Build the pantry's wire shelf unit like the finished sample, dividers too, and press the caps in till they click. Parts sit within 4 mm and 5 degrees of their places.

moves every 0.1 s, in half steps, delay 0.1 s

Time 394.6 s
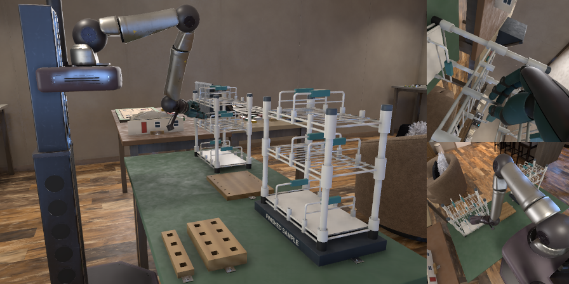C513 R489560640588533533465500594007t515536625i524558626m506558626r490541564l479540558e476458573

Ri500501500m500501500
hold
R500498496
Ri500501500m500501500
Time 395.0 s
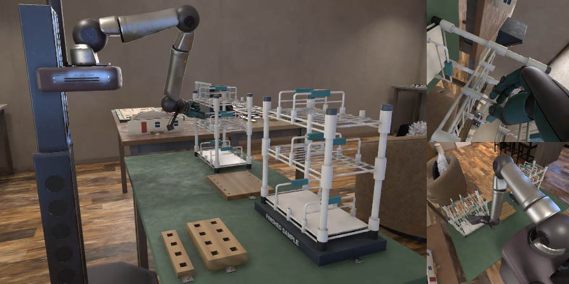C513 R489560640588533533465500594008t515536625i524559626m506559626r490541564l479540558e476458573

hold
R498498496
R494496495i500501500m500501500
R492496495
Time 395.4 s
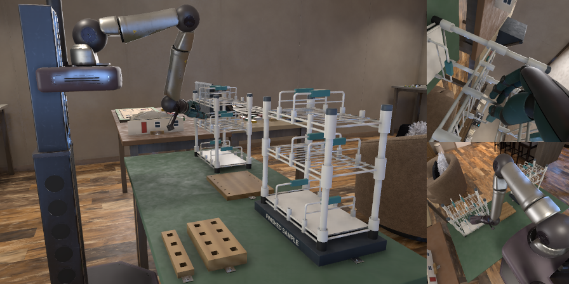C513 R489560640588533533465500594009t515536625i524560626m506560626r490541564l479540558e476458573

R490494495
R487494495i500501500m500501500
R481492492
R473490489
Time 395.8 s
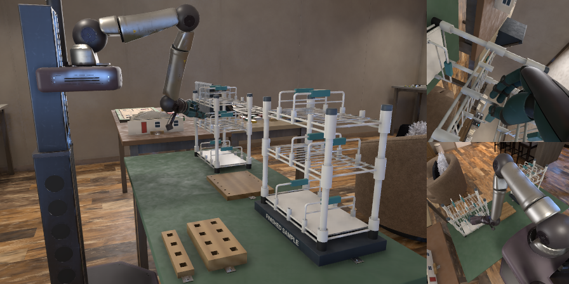C513 R487559639588533533465500594010t515536625i524561626m506561626r490541564l479540558e476457573

R465486484i500501500m500501500
R464484484e501498494
R471488487
R483492492500500498500i500501500m500501500
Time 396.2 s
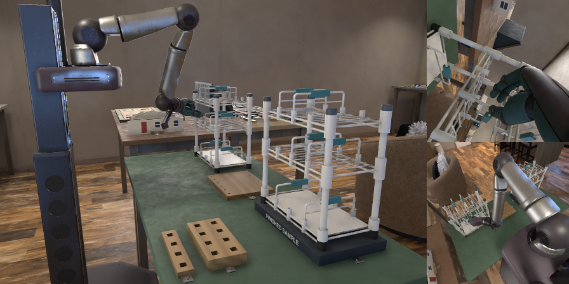C513 R483557637588533533465500594011t515536625i524562626m506562626r490541564l479540558e476456573

hold
hold
Ri500501500m500501500
hold
R488496495t500489500i500505500m500505500r500500502l500500502
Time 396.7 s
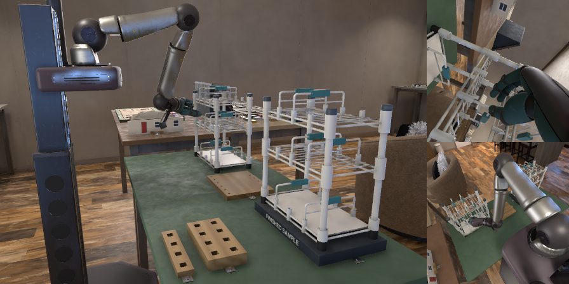C513 R481557637589532533465500594012t515536625i524564626m506563626r490541564l479540558e476457572

R471488489
R453470485499500506500
R441442486496500516500
R446416494491500525500
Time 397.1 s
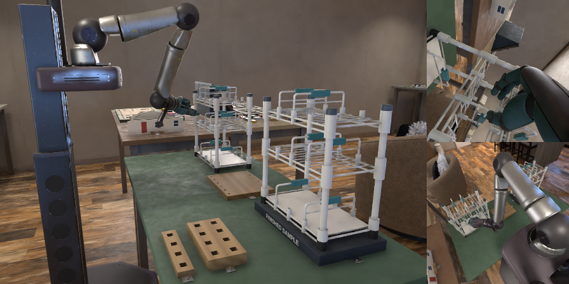C513 R477555636588533533465500594027t514526625i524568626m506568626r490541566l478539559e476456572

R462398502486500537500e448342462
R479392512483500542500e425320448
R490392515483500546500e408320438
R498396516483500548500e396338435
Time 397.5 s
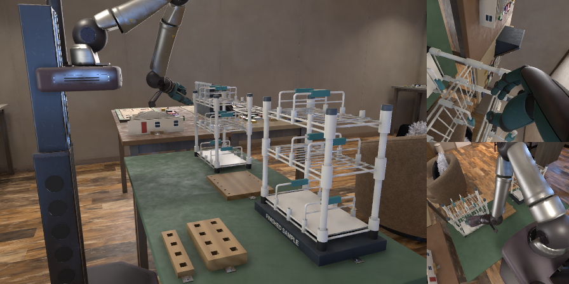C513 R471540636580552530465500594028t514525625i524568626m506568626r490541566l478540559e469435568

R502398518483500548500e399364431
R510404523481500548500
R517410528481498548500
R529420533481498548500
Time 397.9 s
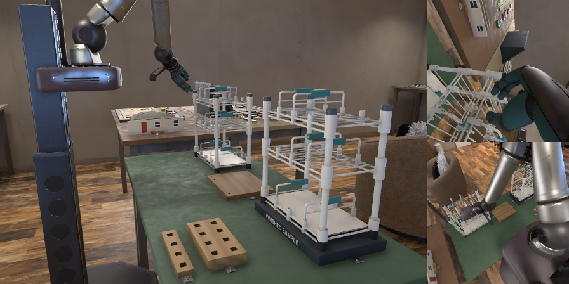C513 R471525640564573524465500594028t514525625i524568626m506568626r490541566l478540559e453411558

R540428539481500548500
R552438544481500548500
R561450549481500548500
R571464554483500548500
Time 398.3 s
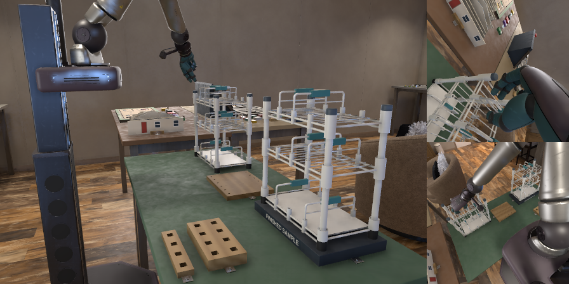C513 R477515646542589516465500594028t514525625i524568626m506568626r490541566l478540559e451409549

R576478558483500548500
R584488563483500548500
R591498568483500548500
R589512566484500540500
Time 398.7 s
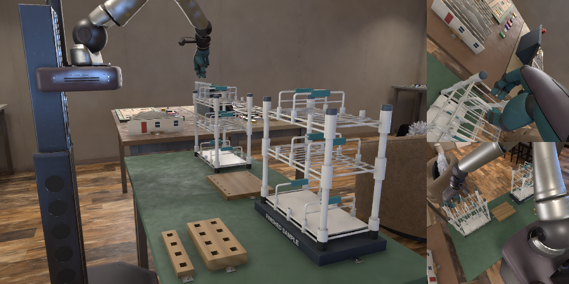C513 R489512656517598507465500594028t514525625i524568626m506568626r490541566l478540559e461420553

R580534559489500529500
R558546542
R534550524497500506500
R515538508
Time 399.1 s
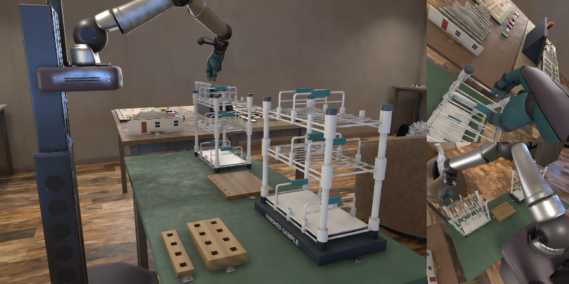C513 R500517665501600500465500593028t514525625i524568626m506568626r490541566l478540559e470436567

R504524500
hold
hold
hold
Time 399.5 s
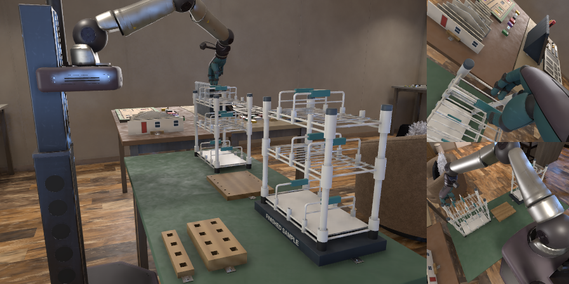C513 R501521666500600500464500593028t514525625i524568626m506568626r490541566l478540559e471440569

hold
R498506496
R500512496
R500518496
R500518496
R498514498
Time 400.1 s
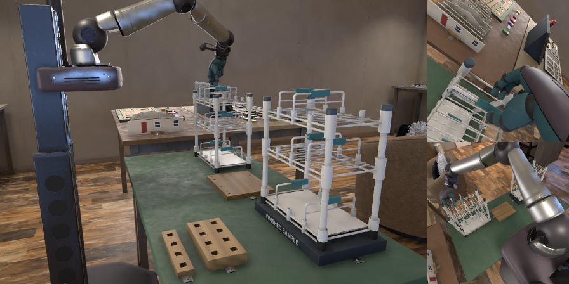C513 R502523666501600500464500593028t514525625i524568626m506568626r490541566l478540559e472441569

R498510498
hold
hold
hold
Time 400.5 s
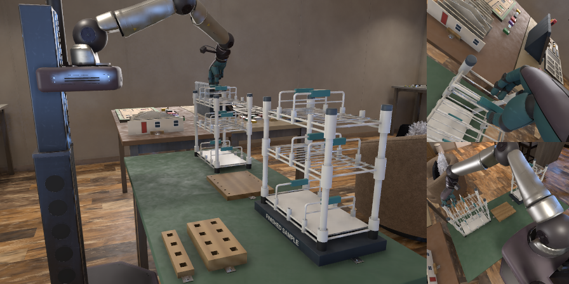C513 R502525666501600500464500593028t514525625i524568626m506568626r490541566l478540559e472443570

hold
Rt501509500i500494500m500494500
hold
Rt500508499i499494499m500494499
Rt500507499i499494499m500494499
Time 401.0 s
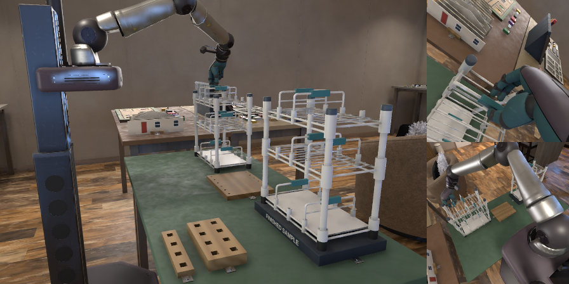C513 R502525666501600500465500593017t515532625i524564626m506564626r490541566l478540559e472443570

Ri500495500m500495500
Rt500499500i500498500m500501500
Rt500501500i500501500m500501500r500500499
Rt500501499m500500499l501500499
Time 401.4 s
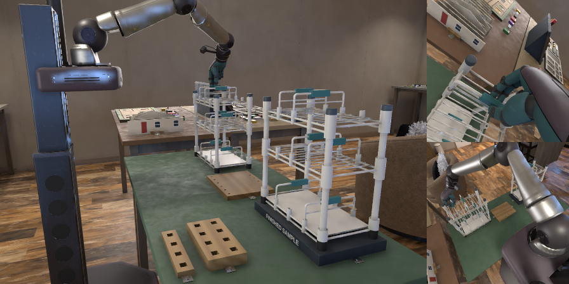C513 R502525666501600500465500593011t515534625i524559625m506560625r490541566l478540559e472443570

Rt500503499m500498500
Ri500499500r500500499
hold
hold
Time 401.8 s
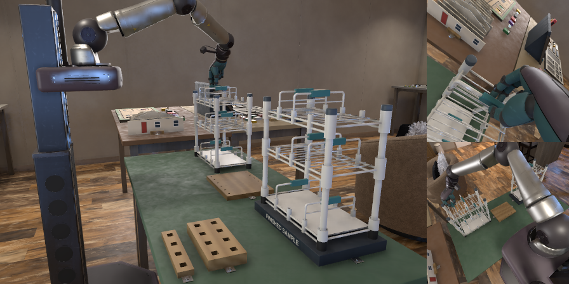C513 R502525666501600500465500593010t515535624i524561626m506560626r490541565l479540559e472443570

hold
hold
Rl500500499
hold
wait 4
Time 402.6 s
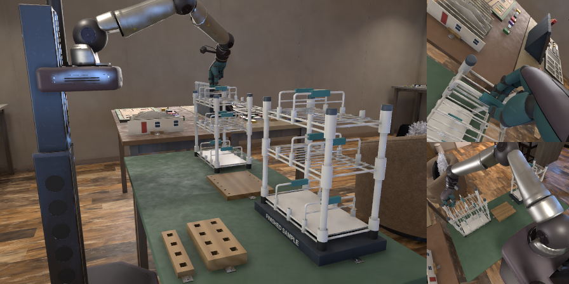C513 R502525666501600500464500593010t515535624i524560626m506560626r490540564l479540558e472443570

hold
hold
hold
R499498494
R501498492
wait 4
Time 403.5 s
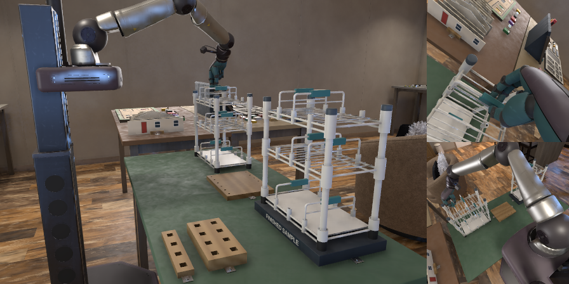C513 R502525665501600500464500593010t515535624i524560626m506560626r490540564l479540558e472443569

Rt500499500i500501500m500501500
Rt501499500
hold
Ri500501500m500501500
Rt500499500
Rt499499500
Ri500501500m500501500
hold
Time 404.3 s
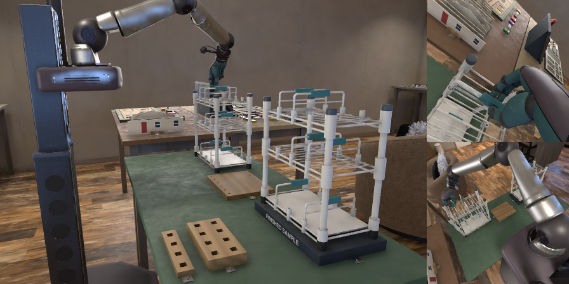C513 R502525665501600500465500593013t516534624i524562626m507562626r490540564l479540558e472443569

Rt500499500
Ri500501500m500501500
hold
Rt500499500
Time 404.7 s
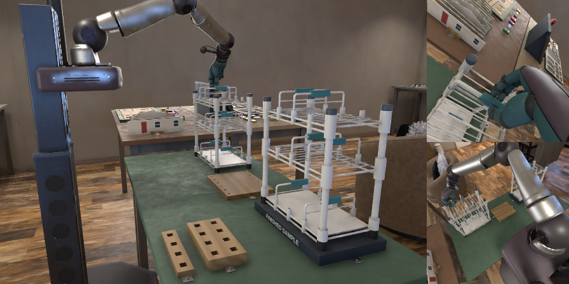C513 R502525665501600500465500593015t515533624i524563626m507563626r490540564l479540558e472443569

Ri500501500m500501500
hold
Rt500495500i500503500m500503500r500500502l500500502
hold
Rr500500501
hold
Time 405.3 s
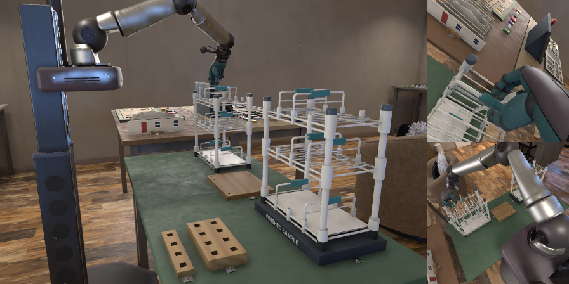C513 R502525665501600500465500593023t515528624i524566626m507566626r490540566l478539559e472443569

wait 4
Rt500498500i500502500m500502500
R498496498
R498494498
R498490498
R498480496
R499468494
